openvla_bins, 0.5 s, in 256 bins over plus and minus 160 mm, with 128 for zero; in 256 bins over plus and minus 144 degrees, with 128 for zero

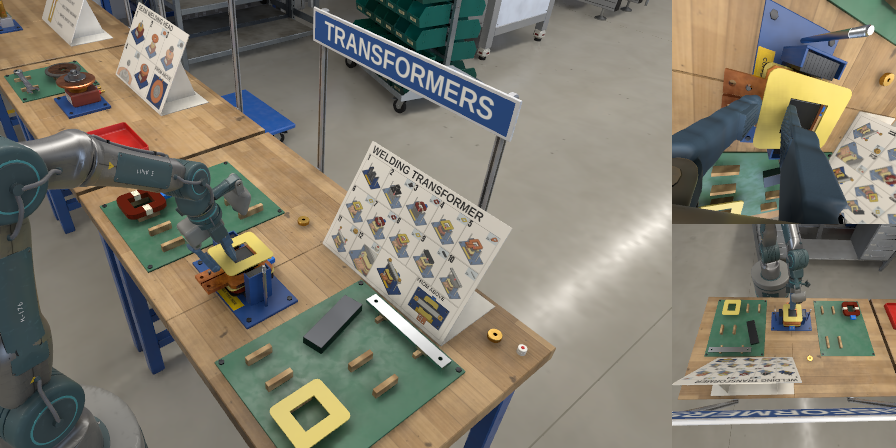R -245 71 1202, 19 63 75, 76 -58 30, 29. Base. Camera 929, 4 -77 -63

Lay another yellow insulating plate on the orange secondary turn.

128 131 131 127 127 129 1 128 128 128
